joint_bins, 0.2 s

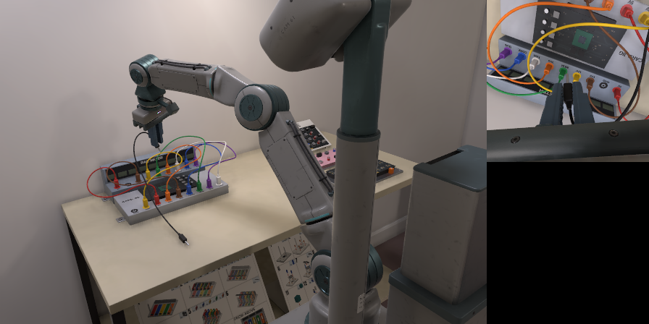R joints -4 33 24 56 -25 81 2, 674 147 190, 27 -10 -96, -37 91 -20, 11. Torso joints 295. Base. Camera -393 517 570, 78 -49 -39, -55 -84 -5

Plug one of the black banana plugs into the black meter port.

112 141 123 110 125 115 158 0 128 128 128 128
